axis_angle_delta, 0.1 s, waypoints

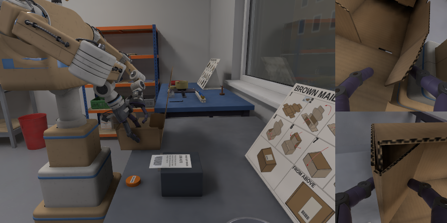R 325 -119 59, 43 18 -89, 3 98 21, 46, tips 0 -29 146, 0 34 147. L 276 145 40, 4 -75 -66, -93 -26 24, 56, tips 0 37 146, 0 -36 147. Base. Camera 465 -898 364, -2 97 -26, 100 1 -3

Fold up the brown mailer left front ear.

right position: -0.1 -0.1 -0.7; rotation: -0.86 0.46 -0.24 1.2; gripper: 3.1; thumb: 0.0 1.2 -0.2; index: 0.0 -3.1 -0.6
left position: -1.6 4.2 1.3; rotation: -0.21 -0.92 -0.33 15.6; gripper: 6.0; thumb: 0.0 0.2 0.0; index: 0.0 -0.1 0.0
base: 0.0 0.0 0.0
